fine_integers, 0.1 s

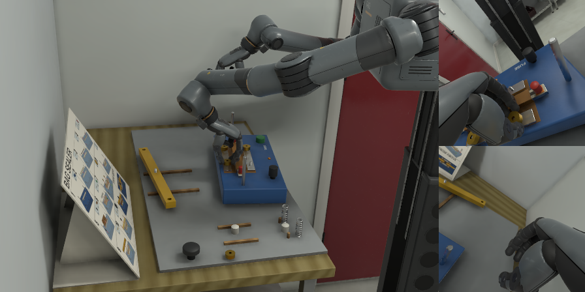R 480 -330 209, 0 -1 -100, 100 0 0, 27, tips 17 25 123, 25 68 124, 6 69 124, -13 40 66. L 497 -24 90, 1 0 -100, 97 25 1, 16, tips 18 -30 124, 25 -64 125, 6 -63 124, -14 -42 57. Base. Camera 591 1430 840, -4 -90 -44, -100 3 3
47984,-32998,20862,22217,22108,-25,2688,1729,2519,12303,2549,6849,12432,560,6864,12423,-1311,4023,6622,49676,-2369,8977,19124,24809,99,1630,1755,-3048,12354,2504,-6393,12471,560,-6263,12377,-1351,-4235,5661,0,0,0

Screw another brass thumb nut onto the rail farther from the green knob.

47939,-33038,20864,22218,22109,-15,2694,1717,2497,12304,2520,6945,12435,560,6882,12430,-1326,4021,6633,49607,-2428,9161,19124,24822,131,230,1704,-3446,12254,2504,-6143,12420,560,-6164,12328,-1352,-4241,5659,-2,-2,-3
